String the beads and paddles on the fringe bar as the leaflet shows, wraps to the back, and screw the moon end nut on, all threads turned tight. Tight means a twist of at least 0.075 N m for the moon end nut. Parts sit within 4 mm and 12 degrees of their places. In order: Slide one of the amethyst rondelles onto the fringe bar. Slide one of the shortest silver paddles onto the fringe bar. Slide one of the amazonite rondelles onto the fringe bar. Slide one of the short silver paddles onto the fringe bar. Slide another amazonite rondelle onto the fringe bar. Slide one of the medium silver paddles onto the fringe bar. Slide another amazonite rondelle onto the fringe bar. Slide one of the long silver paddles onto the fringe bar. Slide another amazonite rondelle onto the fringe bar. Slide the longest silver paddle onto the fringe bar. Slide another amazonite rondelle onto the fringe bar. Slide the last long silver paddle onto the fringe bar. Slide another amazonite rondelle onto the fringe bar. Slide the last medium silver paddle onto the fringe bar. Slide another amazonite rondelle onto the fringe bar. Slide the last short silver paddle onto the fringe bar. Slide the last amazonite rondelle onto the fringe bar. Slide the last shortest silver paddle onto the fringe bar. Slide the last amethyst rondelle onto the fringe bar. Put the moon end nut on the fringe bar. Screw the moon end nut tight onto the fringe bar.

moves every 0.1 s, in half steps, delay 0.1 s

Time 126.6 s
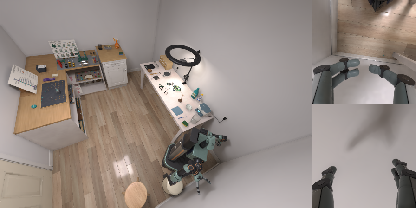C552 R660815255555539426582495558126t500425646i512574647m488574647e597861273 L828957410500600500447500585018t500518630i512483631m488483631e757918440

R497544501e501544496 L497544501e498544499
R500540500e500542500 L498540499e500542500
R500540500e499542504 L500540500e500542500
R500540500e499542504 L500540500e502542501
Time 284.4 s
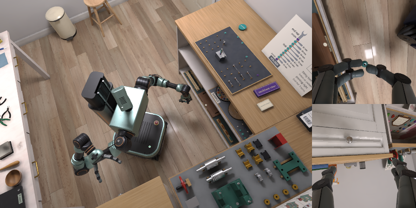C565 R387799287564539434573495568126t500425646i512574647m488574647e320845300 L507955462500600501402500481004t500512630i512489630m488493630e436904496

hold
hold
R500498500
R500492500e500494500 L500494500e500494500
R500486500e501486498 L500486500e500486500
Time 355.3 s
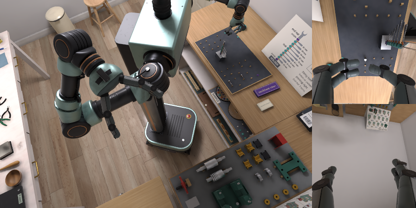C565 R464619299564539434573495568126t500425646i512574647m488574647e397665313 L588781501500600504407501463018t500518629i512483631m488483631e515706526

L555556573498482499500
L555560573499480498500
L552562570499482498500
L543560559499484498500
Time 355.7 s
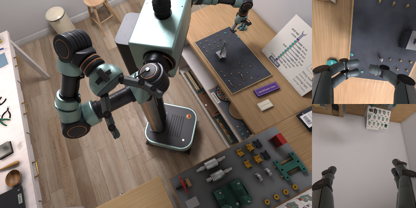C565 R464619299564539434573495568126t500425646i512574647m488574647e397665313 L600793517500600501413500450018t500518629i512483631m488483631e523714517

L536556548500486500500
L525550535500490500500
L516542517501494498500
L506528508502496499500
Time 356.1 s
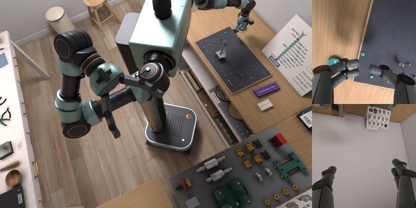C565 R464619299564539434573495568126t500425646i512574647m488574647e397665313 L608806528500600499419499441018t500518629i512483631m488483631e538716507

L501512502
hold
hold
hold
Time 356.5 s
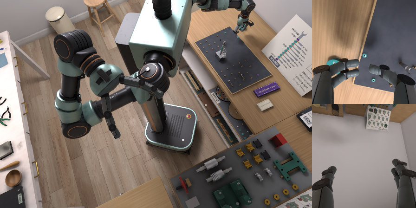C565 R464619299564539434573495568126t500425646i512574647m488574647e397665313 L608809529500600500420500440018t500518629i512483631m488483631e542715504

hold
L500500500
R498510499e500510500 L500510500e500510500
R498526499e500526500 L499524498e498528501
R498540499e501540496 L499538498e498540499
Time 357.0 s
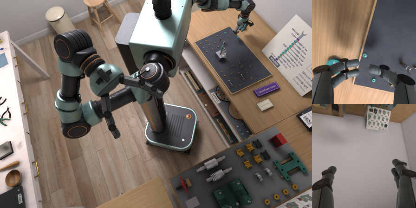C565 R464620299564539434574495568126t500425646i512574647m488574647e397666313 L608810529500600500420500440018t500518629i512483631m488483631e542716503

R499546498e504544493 L500544500e502542499
R499542498e500542500 L500542500e499544502
R501528498e495530509 L500526500e494534505
hold
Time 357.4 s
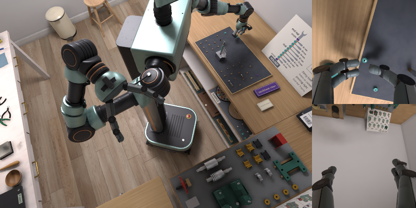C565 R464629299564539434573495568126t500425646i512574647m488574647e398675312 L608819529500600500420500440018t500518629i512483631m488483631e542725503

L499500502
hold
L499500498
hold
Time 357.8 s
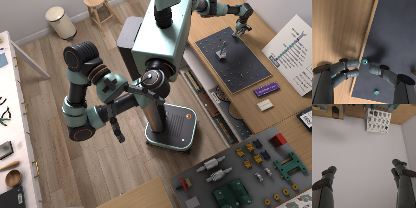C565 R464630299564539434574495568126t500425646i512574647m488574647e397676313 L608820529500600500420500440018t500518629i512483631m488483631e542727503

L498500499
L498508499
L499514498
L499514498
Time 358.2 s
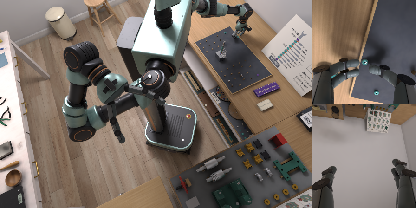C565 R464630299564539434573495568126t500425646i512574647m488574647e397676313 L608821529500600500420500440018t500518629i512483631m488483631e542727503

R498500499 L500510500
hold
hold
Lt500497500i500501500m500501500
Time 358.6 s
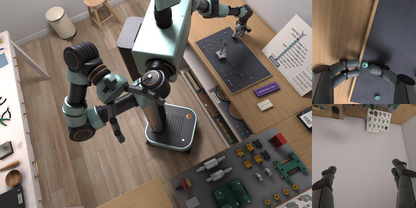C565 R464630299564539434573495568126t500425646i512574647m488574647e397676313 L608823529500600500420500440018t500518629i512483630m488484630e545726501

Lt500494500i500505500m500505500
hold
Lt500496500i500505500m500505500
Lt500497500i500505500m500505500
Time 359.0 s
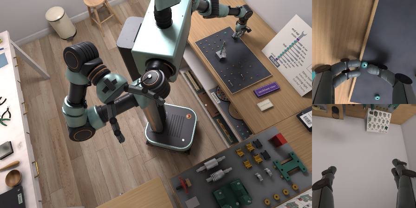C565 R464630299564539434573495568126t500425646i512574647m488574647e397676313 L608823529500600500420500440010t500514629i512486630m488487630e545726501

Li500505500m500505500
Lt500502500i500499500m500505500
Li500499500m500505500
Lt500499500i500501500m500499500
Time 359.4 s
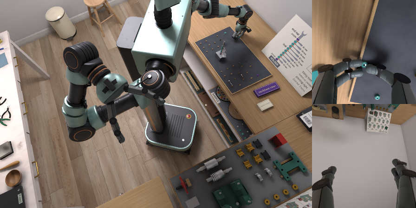C565 R464630299564539434573495568126t500425646i512574647m488574647e397676313 L608823529500600500420500440005t500512630i512488631m488492630e545726501

Lt500497500i500502500m500499500
Lt500497499
Li500503499
Lm500501499
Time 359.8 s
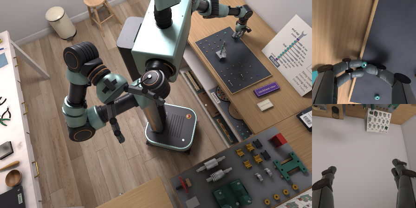C565 R464630299564539434573495568126t500425646i512574647m488574647e397676313 L608823529500600500420500440005t500512629i512488631m488492630e545726501

hold
hold
R498498499 L498498499
R498486499e501486498 L498488499e498488499
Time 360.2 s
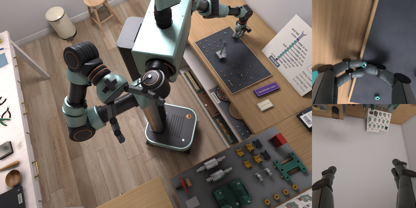C565 R464630299564539434573495568126t500425646i512574647m488574647e397676313 L608823529500600500420500440004t500512629i512488630m488493630e545726501

R498470499e501470498 L498470499e500470500
R498456499e499456502 L500454500e499458502
R498454499e499454504 L500450500e497456503
R498460499e501460496 L500458500e502456499
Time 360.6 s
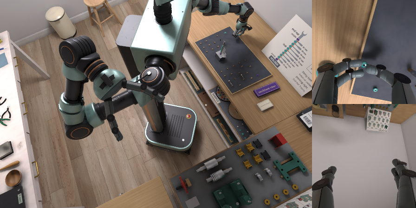C565 R464624299564539434574495568126t500425646i512574647m488574647e397671313 L608817529500600500420500440004t500512629i512488631m488493630e544721502

R498474499e504474493 L500472500e506466495
Re504490495 Le503484497
L499498498
hold
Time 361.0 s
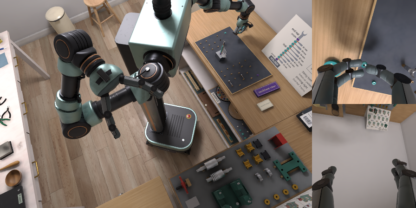C565 R464619299564539434573495568126t500425646i512574647m488574647e397665312 L608812529500600500420500440004t500512629i512488631m488493630e545715501

hold
hold
L495478496500496500500
R498498499 L489458488500494500500
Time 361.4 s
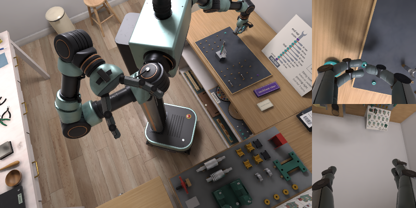C565 R464619299564539434573495568126t500425646i512574647m488574647e397665313 L608812529500600500420500440004t500512629i512488631m488493630e544715501

L478446475500490500500
L467444463500488500500
L459444456498486499500
L456444451498484499500
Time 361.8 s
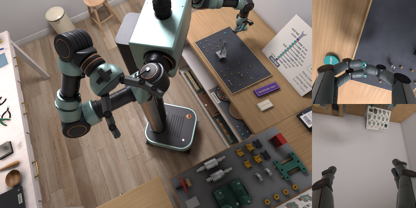C565 R464619299564539434574495568126t500425646i512574647m488574647e397665313 L603801523500600501425501434004t500512629i512488631m488493630e531717510

L455446447498482499500
L456448445500484500500
L454448444499484502500
L454450444498482501500
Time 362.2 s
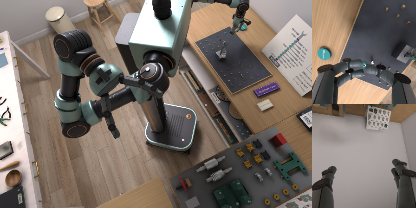C565 R464619299564539434574495568126t500425646i512574647m488574647e397665313 L594790512501600501433501426004t500512629i512488631m488493630e518711521

L454450444498482501500
L453452442498484499500
L453458442498484499500
L449462441499482502500
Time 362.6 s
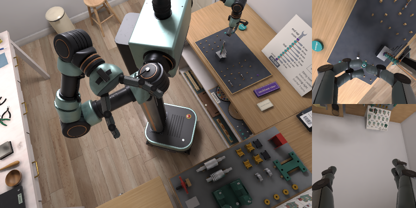C565 R464619299564539434574495568126t500425646i512574647m488574647e397665313 L583780500501600500443501418004t500512629i512488631m488493630e514701530

L448468438499482502500
L448478438499484502500
L457488447498486501500
L468498459498490499500
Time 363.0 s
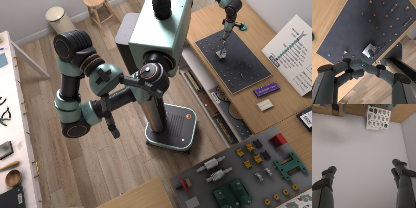C565 R464619299564539434574495568126t500425646i512574647m488574647e397665313 L572775488500600500453500412004t500512629i512488631m488493630e512694534

L482502478500494500500
L490504491
hold
L500502500
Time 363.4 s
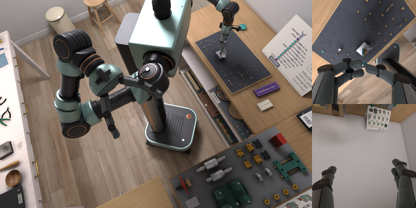C565 R464619299564539434573495568126t500425646i512574647m488574647e397665313 L569775484501600500457500410004t500512629i512488631m488493630e509698532

hold
hold
hold
L501508498
L501518496
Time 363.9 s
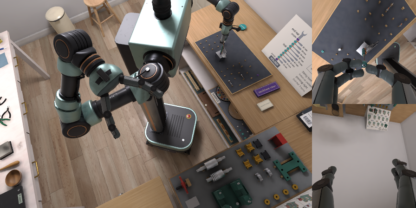C565 R464619299564539434573495568126t500425646i512574647m488574647e397665313 L569775484500600500457500410004t500512629i512488631m488493630e508699532

L501530496
L501536498
L500540500
L499540502
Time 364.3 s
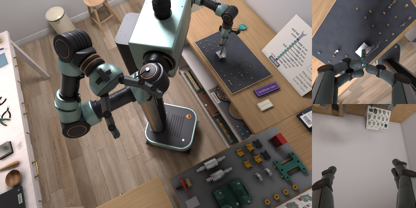C565 R464619299564539434573495568126t500425646i512574647m488574647e397665313 L569782483500600500457500410004t500512629i512488631m488493630e504708526

L499526502
L500510500
hold
L502500501
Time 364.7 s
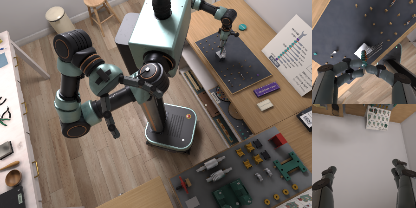C565 R464619299564539434573495568126t500425646i512574647m488574647e397665313 L569787483500600500457500410004t500512629i512489631m488493630e501713522

hold
hold
hold
Lt500499500i500502499
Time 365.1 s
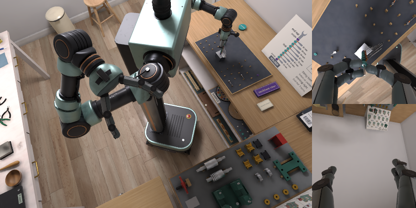C565 R464619299564539434573495568126t500425646i512574647m488574647e397665313 L569787483500600500457500410004t500512629i512489631m488493630e501713522

Lt500499500i500501500
Lt500501500i500499500m500499500
Lt500503500i500497500m500497500
Lt500504500i500496500m500495500
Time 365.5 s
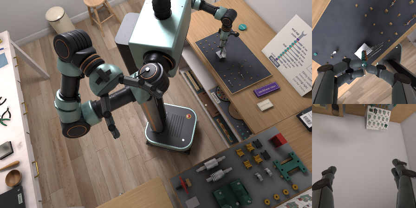C565 R464619299564539434573495568126t500425646i512574647m488574647e397665313 L569787483500600500457500410005t500513630i512488631m488493629e501713522

Lt500505500i500495500m500492501
Li500497500m500493501
Lm500495501
Lm500497500
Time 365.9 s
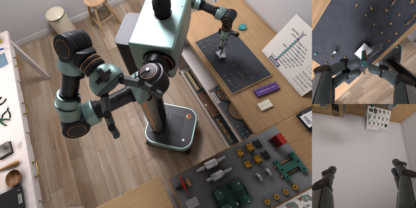C565 R464619299564539434573495568126t500425646i512574647m488574647e397665313 L569787483500600500457500410016t500518629i512483631m488485630e501713522

hold
Lm500499500
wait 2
L501480498
L501458498t500496500i500504500m500504500
L501442498t500498499i500502499m500501500
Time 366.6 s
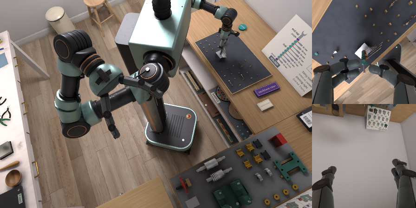C565 R464619299564539434573495568126t500425646i512574647m488574647e397665313 L569784483500600500457500410018t500518629i512483631m488483630e502712523

L501440496t500497500i500503500m500503500
L504456480499506502500t500499499i500501499m500501499
L507476462499512502500
L512498447500518500500t500501500m500501500
